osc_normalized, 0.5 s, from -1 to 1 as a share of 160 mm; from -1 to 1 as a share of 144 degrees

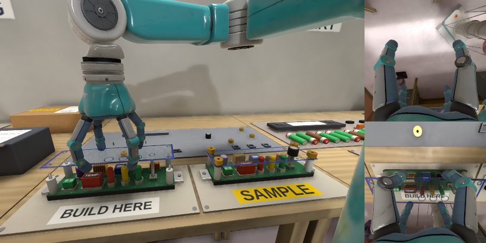R 405 -161 920, 1 0 -100, -99 -12 -1, 87, tips 0 -52 124, 51 0 123, 0 49 123, -48 0 123. L 311 398 1148, 0 0 -100, 0 -100 0, 126, tips 0 73 123, 73 0 123, 0 -73 123, -73 0 123. Base. Head -46 17. Camera 142 -67 1058, 67 -69 -29, -72 -70 0

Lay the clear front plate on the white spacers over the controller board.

[-0.006, 0.008, -0.023, 0.000, 0.000, 0.003, -0.15, 0.000, 0.000, 0.000, 0.000, 0.000, 0.000, 0.000, -0.006, 0.005, -0.006, 0.000, 0.002, 0.000, 0.000, 0.000, 0.000, 0.000, 0.000, -1.00, 0.000, 0.000, 0.000, 0.000, 0.000, 0.000, 0.000, 0.000, 0.000, 0.000, 0.000, 0.000, 0.000, 0.000, 0.000, 0.000, 0.000]
